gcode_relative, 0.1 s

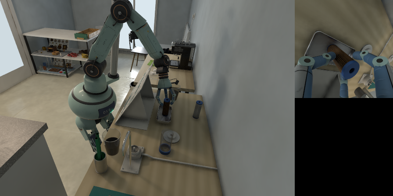R 420 162 944, 42 -25 -87, 41 -80 43, 46, tips 0 -29 146, 27 16 146, -28 17 146. Base. Camera 821 -604 1523, -49 68 -54, 79 61 5

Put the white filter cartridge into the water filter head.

G91 G1 X0.0 Y0.0 Z0.0 A0.0 B0.0 C0.0 S55.2
M100 (middle) 1.6 -1.5 0.0
